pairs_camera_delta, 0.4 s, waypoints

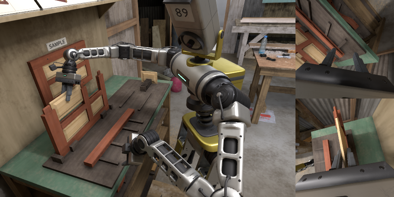R -394 -1 907, -13 99 2, -94 -13 31, 16. L -95 241 790, -47 48 74, 2 84 -53, 54. Base. Camera 1548, -5 -86 -51

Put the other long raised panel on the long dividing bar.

R: position x=+2 y=+20 z=+13 grip=-15 | L: position x=+0 y=+0 z=+0 | base forward=+0 left=+0 turn_left=+0.0
